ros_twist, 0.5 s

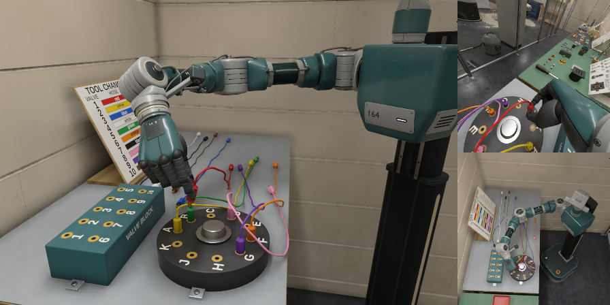R 622 17 161, -35 15 -92, 41 91 -1, 3, tips 16 35 124, 15 60 126, 7 45 63, -10 43 56, -22 42 51. Base. Camera 808 504 404, -45 -83 -32, -88 47 1

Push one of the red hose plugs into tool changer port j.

twist: {linear: {x: 0.024, y: 0.042, z: -0.109}, angular: {x: 0.23, y: 0.34, z: -0.42}}
gripper: {position: 0.000}
thumb: {thumb_x: 0.000, thumb_y: 0.000, thumb_z: 0.000}
index: {index_x: 0.000, index_y: 0.000, index_z: 0.000}
middle: {middle_x: 0.000, middle_y: 0.000, middle_z: 0.000}
ring: {ring_x: 0.000, ring_y: 0.000, ring_z: 0.000}
little: {little_x: 0.000, little_y: 0.000, little_z: 0.000}
cmd_vel: {linear: {x: 0.000, y: 0.000}, angular: {z: 0.000}}
